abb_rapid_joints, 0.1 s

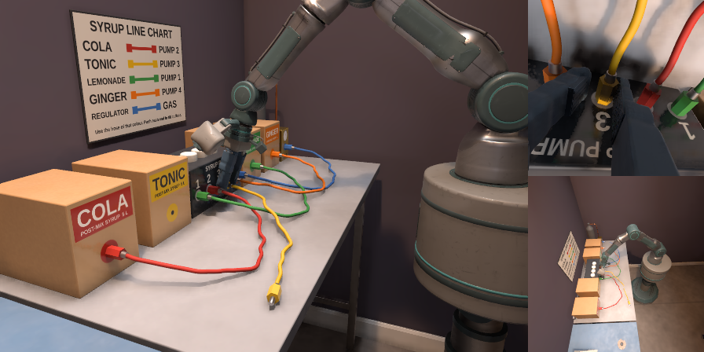R joints -29 45 95 14 24 -5, 597 344 62, 21 23 -95, -39 91 13, 30. Torso joints 236. Base. Camera -218 977 382, 69 -67 -28, -70 -72 0
MoveAbsJ [-29.1,45.0,94.7,13.9,23.8,-4.7], vmax, fine, tool0;
g_MoveTo 30.3;
Set_torso [236.3];
Set_base [0.0,0.0,0.0];

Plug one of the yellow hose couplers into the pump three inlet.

MoveAbsJ [-29.1,44.9,94.8,13.8,23.8,-4.6], vmax, fine, tool0;
g_MoveTo 27.2;
Set_base [-0.1,-0.1,0.0];
